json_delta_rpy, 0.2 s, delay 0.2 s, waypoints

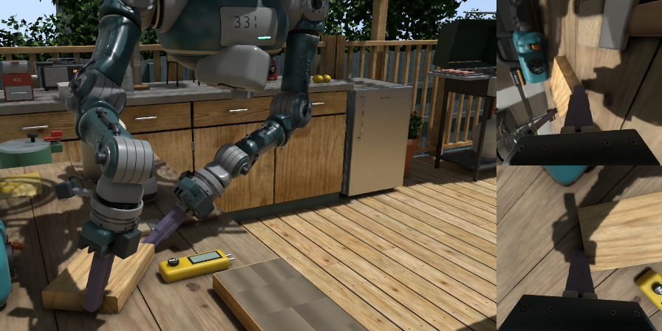R 345 -366 29, -15 -25 -96, -65 75 -9, 0. L 184 -234 22, 13 -81 -58, -13 56 -82, 0. Camera 1005 -446 431, -85 43 -29, 45 89 1

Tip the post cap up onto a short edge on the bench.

{"right": {"position": {"x": -48.3, "y": -40.4, "z": -0.3}, "rotation": {"roll": -2.1, "pitch": 5.0, "yaw": -15.6}}, "left": {"position": {"x": 15.8, "y": 7.6, "z": 0.6}, "rotation": {"roll": -0.3, "pitch": -0.2, "yaw": 0.4}}}
